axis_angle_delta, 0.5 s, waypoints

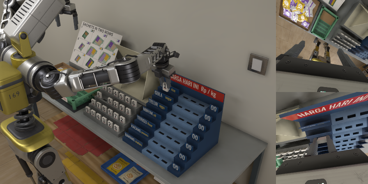R 557 -355 272, 26 1 -97, 1 -100 -1, 29. L 403 220 470, 0 0 -100, 30 -95 0, 110. Base. Camera -445 -1208 1043, 59 61 -53, 71 -70 -2

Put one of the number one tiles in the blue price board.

right position: 5.2 -7.6 0.1; rotation: -0.82 -0.58 -0.02 0.3; gripper: 1.9
left position: 0.0 0.0 -0.1
